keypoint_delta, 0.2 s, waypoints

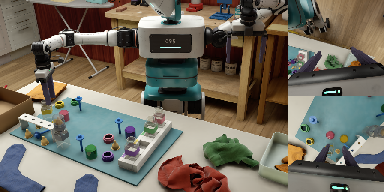R -490 762 1413, 0 100 -1, -6 -1 -100, 55. L 416 586 1372, 0 100 0, 99 0 -12, 128. Base. Camera 916, -2 48 88, 100 5 0

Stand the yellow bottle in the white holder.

R468504527498500500498500500 L500500500 B500500500
